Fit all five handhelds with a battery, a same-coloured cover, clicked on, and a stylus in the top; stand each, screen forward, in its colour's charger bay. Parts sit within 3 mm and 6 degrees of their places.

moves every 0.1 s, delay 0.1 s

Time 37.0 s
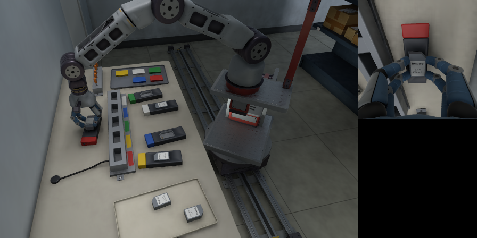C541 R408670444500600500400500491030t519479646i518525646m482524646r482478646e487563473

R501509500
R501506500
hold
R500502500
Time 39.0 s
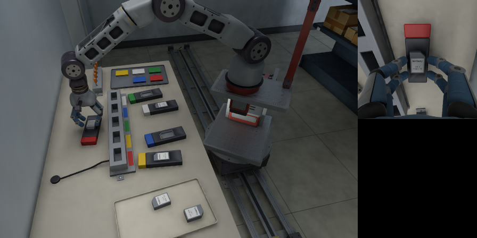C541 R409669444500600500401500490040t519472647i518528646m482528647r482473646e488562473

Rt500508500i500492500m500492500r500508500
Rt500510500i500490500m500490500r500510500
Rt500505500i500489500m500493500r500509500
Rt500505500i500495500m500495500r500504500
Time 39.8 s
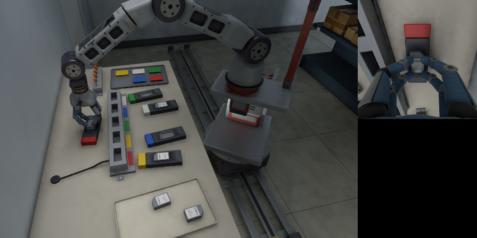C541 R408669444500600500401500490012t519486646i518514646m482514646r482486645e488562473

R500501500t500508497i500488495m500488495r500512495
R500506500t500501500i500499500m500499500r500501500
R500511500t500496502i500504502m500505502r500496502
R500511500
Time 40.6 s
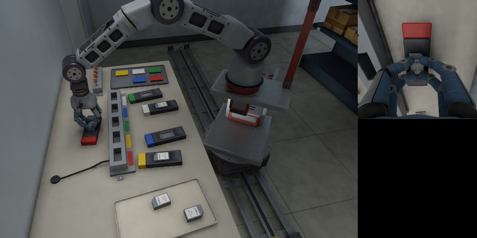C541 R408672444500600500401500490009t519487646i518512645m482512645r482487646e487564473

R501495500t500496502m500506503r500496502
R500494500i500505502m500505502
Rt500501500i500500501m500500501r500500501
R500499500i500498499m500498499r500501499
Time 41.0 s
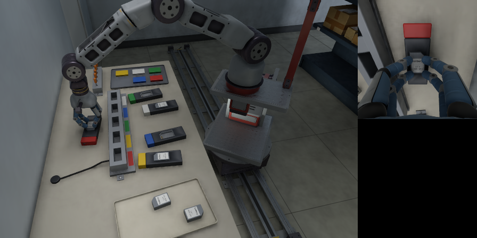C541 R408671444500600500401500490018t519483648i518517648m482518648r482484647e487563473

Ri500497499m500497499
R500499500t500500499i500499499m500499499r500500499
R502493498t500496500i500504500m500504499r500496500
R506485494500501500500t500492500i500508500m500508500r500492501
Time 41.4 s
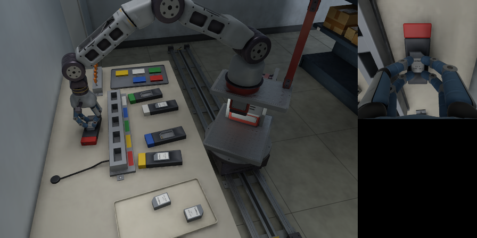C541 R409670444500600500401500490015t519485646i518515647m482515647r482485646e487563473

R517481481500506500500t500490500i500510500m500510500r500489500
R529483467500511500500t500489500i500511500m500511500r500488500
R538488457500516500500t500490500i500511500m500511500r500489500
R542494453500519500500t500493500
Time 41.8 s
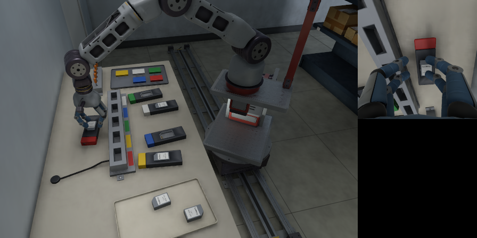C541 R417663435500600500400500501038t519473647i518527647m482527647r482473647e493557470

R545499450500522500500
R545501450500523500500
R545501450500524500500
R544501451500525500500
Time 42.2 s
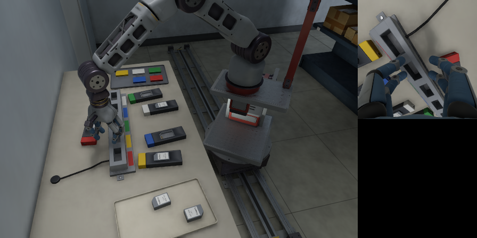C541 R436663414499600500405499532049t519468647i518532647m482532647r482468647e503550460

R544501451500526500500
R545502451500527499500
R545501450500526499500
R544501450500525500500
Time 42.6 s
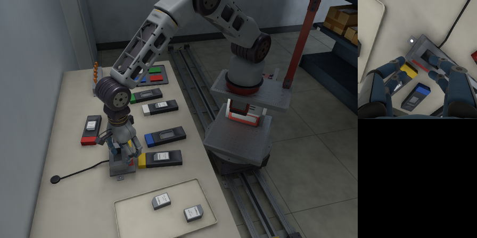C541 R455663393500600501424499565049t519468647i518533647m482532647r482468647e513549449

R544502450499523500500
R544503451499522500500
R542504454500519500500
R538506458500515500500
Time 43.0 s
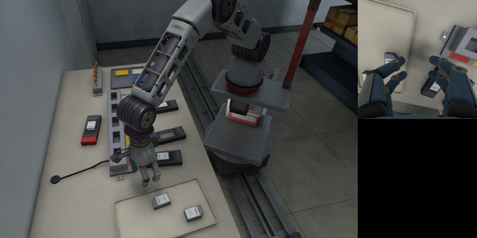C541 R474664373499600501449499586049t519468647i518533647m482532647r482468647e522551438

R528509468500510500500
R519509478499506500500
R510509489
R504506495
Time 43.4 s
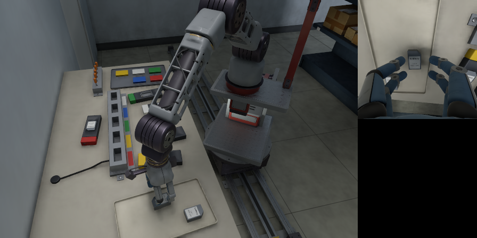C541 R485667361499600501461499592049t519468647i518533647m482532647r482468647e528555430

R500504499
R500502500
hold
hold
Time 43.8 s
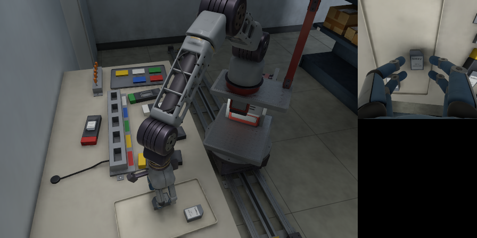C541 R486669360499600500461500592049t519468647i518533647m482532647r482468647e528556429

R500509500500501499500
R501517500
R501520500500501500500
R501513500
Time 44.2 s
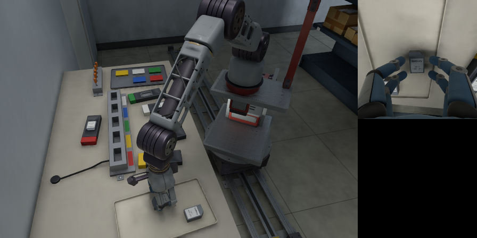C541 R486674360500600500462500592049t519468647i518533647m482532647r482468647e528558428

R500508500
hold
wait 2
Rt500504500i500496500m500496500r500504500
Rt500505500i500495500m500495500r500505500
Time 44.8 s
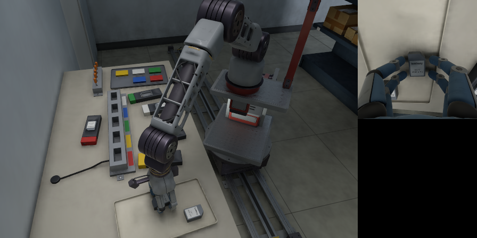C541 R486676360500600500462500592049t519468647i518533647m482532647r482468647e527560427

Rt500505500i500495500m500495500r500505500
Rt500505500i500494500m500495500r500506500
Rt500505500i500494500m500494500r500506500
Rt500505500i500494500m500495500r500506500
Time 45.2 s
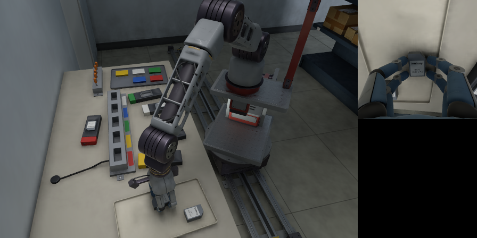C541 R486676360500600500462500592038t519473647i518527647m482527647r482473647e527560427

Rt500501500i500499500m500498500r500502500
Rt500507498i500489497m500490497r500510497
Rt500514495i500479492m500480492r500520492
Rt500519492i500472488m500472488r500528488
R500496501i500473489m500474490r500527489
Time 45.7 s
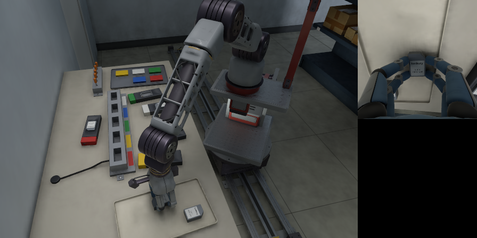C541 R486676360500600500462500592031t519476647i518524647m482524646r482477647e527560427

R500489504t500518493
R500482516
R501479535500501500500
R502481551
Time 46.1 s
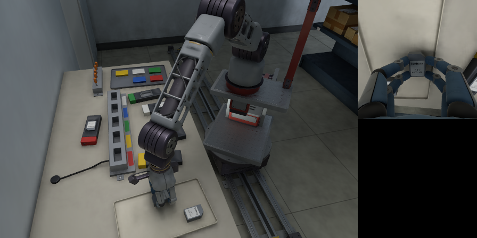C541 R486671365500600500462500592030t519477646i518523646m482523646r482477646e528552432

R502487561500501500500
R502493565500502500500
R503496567
R503498567500502499500
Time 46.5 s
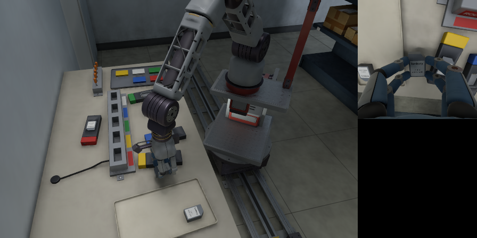C541 R486667387499600499464500593030t519477646i518523646m482523646r482477646e529540444

R503498567500502499500
R502499565501502500500
R502501562
R502504552501501500500
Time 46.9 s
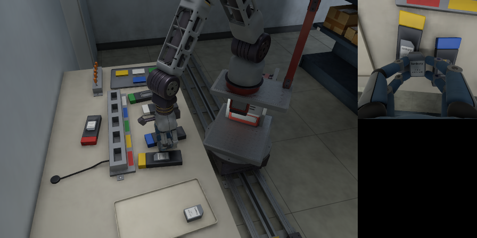C541 R487666415500600499467501594030t519477646i518523646m482523646r482477646e530530459

R502507538
R501509523
R500508511
R500505503
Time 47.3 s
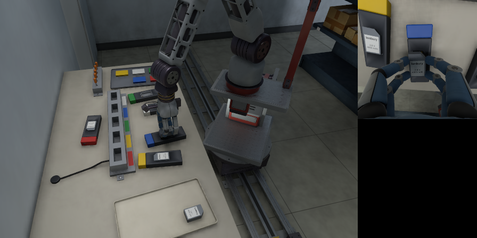C541 R488668432500600499468501595030t519477646i518523646m482523646r482477646e529527466

hold
hold
R500500500
hold
R500502500
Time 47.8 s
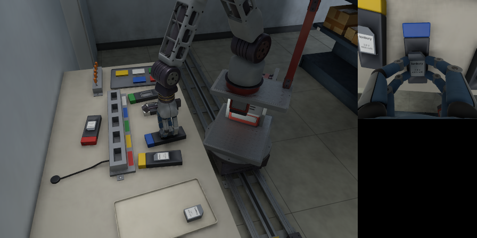C541 R488670433500600500467500595030t519477646i518523646m482523646r482477646e528527466

R500506500500501500500
R501509499
R501509500
R500506500
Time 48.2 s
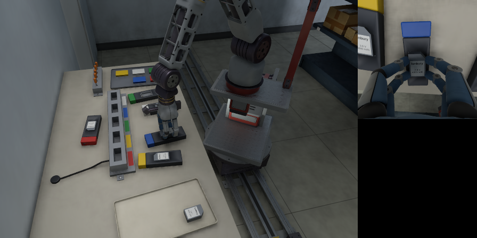C541 R488673433500600500468500595030t519477646i518523646m482523646r482477646e527529465

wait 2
R500501500t500509497i500486496m500487496r500514496
R500500500t500499500i500499500m500499500r500501500
Ri500501500m500501500r500499500
hold
Rt500500499r500500499
R500499500t500499500i500501500m500501500r500499500
R499492500t500498500i500502500m500502500r500498500
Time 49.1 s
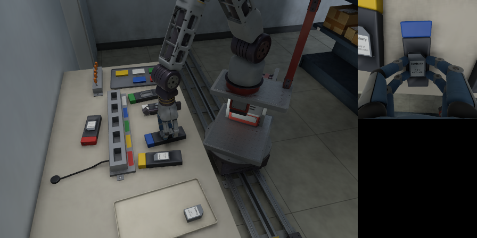C541 R488673433500600500468500595034t519475646i518525647m482525646r482475646e526529464

R499486500t500498500i500502500m500502500
R499489500t500499500m500501500r500498500
Ri500501500
Rt500499500
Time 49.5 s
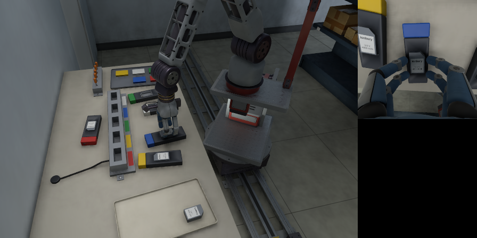C541 R488669433500600500468500595038t519473646i518527647m482527646r482473646e528527466

Rm500501500
Rt500501500i500498500m500499500r500501500
Rt500505500i500495500m500495500r500505500
Rt500508500i500491500m500492500r500509500
Rt500510500i500489500m500489500r500511500
R500499500t500501500i500497499m500497499r500503499
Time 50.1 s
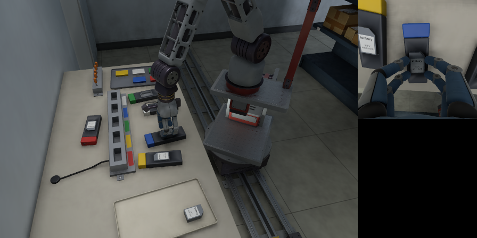C541 R488669433500600500468500595027t519478646i518522647m482522646r482478647e528527466

Rt500507498i500489496m500489496r500511496
Rt500501500i500498500m500499500r500502500
Rt500503501i500498501m500498501r500502501
Rt500501501m500500502r500499502
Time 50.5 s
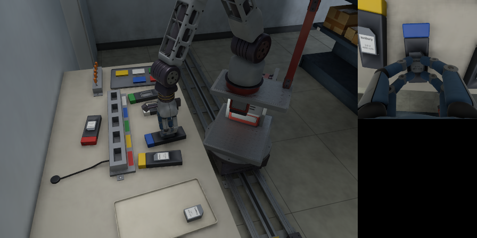C541 R488669433500600500468500595015t519483646i518515646m482516646r482485646e528527466

Rt500504499i500493498m500493498r500507498
Rt500501500i500499500m500500501r500500501
Rt500502499i500497499m500497499r500503499
R500501500t500508497i500489496m500489496r500511496
R499505499t500500501i500499500m500499500r500501500
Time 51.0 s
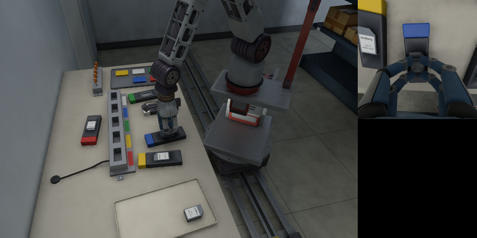C541 R488669433500600500468500595010t519486646i518512646m482513646r482487646e528527466

R499510499i500505502m500504502r500496502
R500511499
R500509500t500497501m500506502
R500507500t500497501i500506502m500506502r500496501
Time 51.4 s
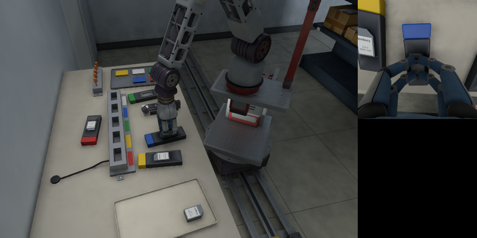C541 R487672432500600500468500595007t519488646i518510645m482510645r482489646e527529465

Ri500506502m500506502r500495501
R501499501t500496502i500506503m500507503r500494502
R501494501t500495502i500507503r500494502
R500494501m500505502r500498501
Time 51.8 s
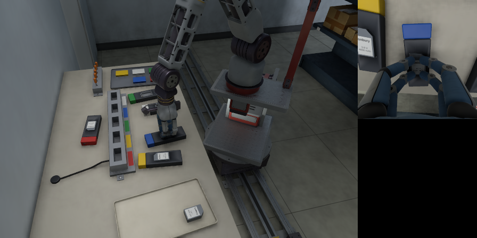C541 R487672432500600499468500595011t518486646i518513646m482513646r482486646e527529465

R500497500t500501500i500499500m500499500r500501500
Ri500497499m500497499
hold
R500499499t500499500i500499499m500499499
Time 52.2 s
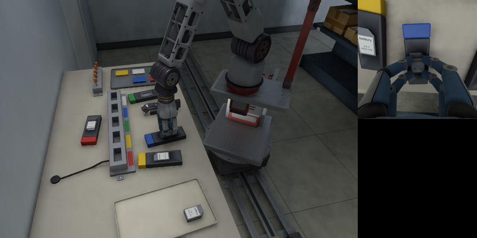C541 R487670432500600500468500595015t518485647i518516648m482516648r482485647e528528466

R501495495t500495499i500504499m500504499r500496499
R503490488t500492500i500508500m500508500r500492500
R507488471t500490500i500511500m500511500r500489500
R511490455t500489500i500511500m500511500r500488500
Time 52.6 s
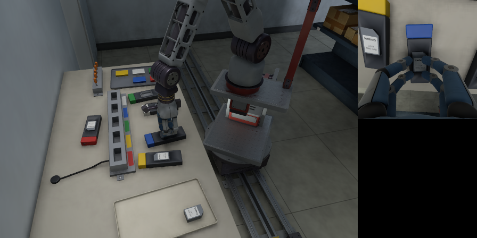C541 R488667429500600500468500595025t518479647i518520647m482520647r482480647e530527464

R515493443t500490500i500511500m500511500r500489500
R516496439
R516498437500500500500
R516499437
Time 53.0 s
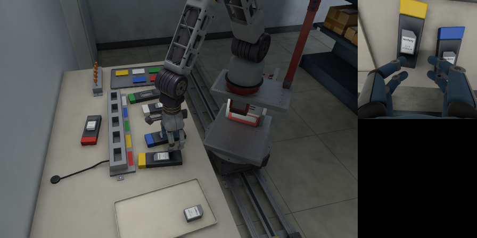C541 R494665408500600500468500595046t518469647i518531647m482531647r482469647e534530456

R516499437
R516499437
R516499437
R516500437
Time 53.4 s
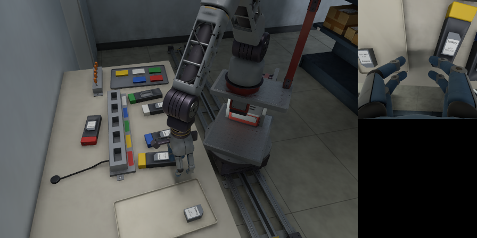C541 R501664382500600501468499595048t518468647i518532647m482532647r482468647e537538442

R516502440
R514505445
R511507459
R507509473
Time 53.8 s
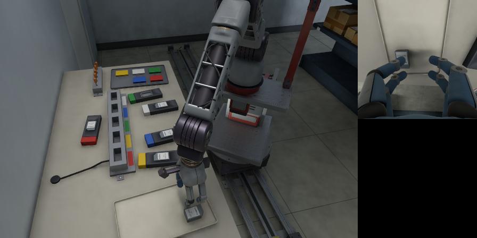C541 R508665357500600501468499595048t518468647i518532647m482532647r482468647e540549428

R503508486
R501507493
hold
R500501500
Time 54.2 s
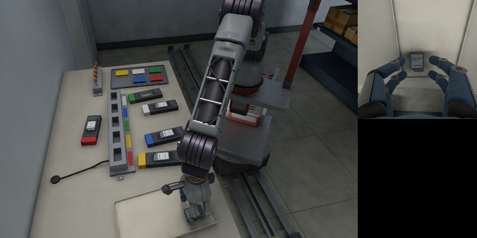C541 R510669349500600500468500595048t518468647i518532647m482532647r482468647e541555423

R500500501500499500500
hold
R500500500
R500502500
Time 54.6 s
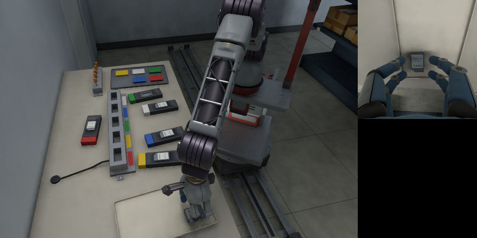C541 R510669349500600500467500595048t518468647i518532647m482532647r482468647e541555423

R501509500500501501500
R501517500
R500518500499501500500
R499514500
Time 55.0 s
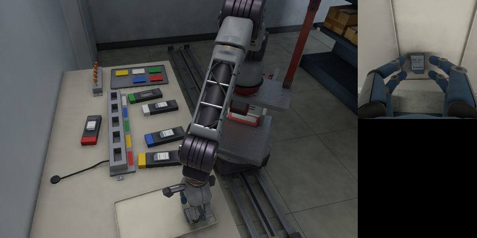C541 R510672349499600500468500595048t518468647i518532647m482532647r482468647e541557422

R500507501
hold
R500500500
hold
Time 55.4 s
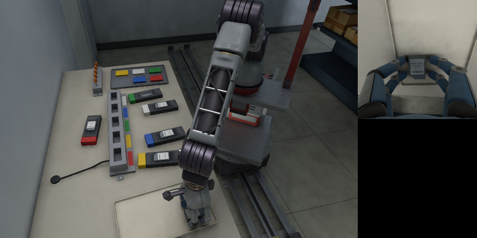C541 R510676349499600499469501595048t518468647i518532647m482532647r482468647e540559421

Rt500502500i500498500m500498500r500502500
Rt500506500i500494500m500495500r500505500
Rm500495500
Rt500506500i500494500m500495500r500505500
Rt500506500i500494500m500495500r500505500
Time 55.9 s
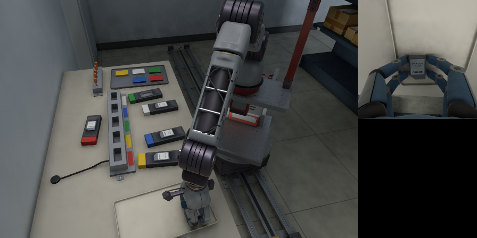C541 R510676349499600499469501595038t518473647i518527647m482528647r482472647e540559421

Rt500506500i500494500m500495500r500505500
Rt500501500i500499500m500495500r500505500
Rt500502499i500498499m500499500r500501500
Rt500509497i500487496m500489497r500510497
Rt500517494i500477492m500479492r500520493
R500499501t500521492i500471488m500472488r500527489
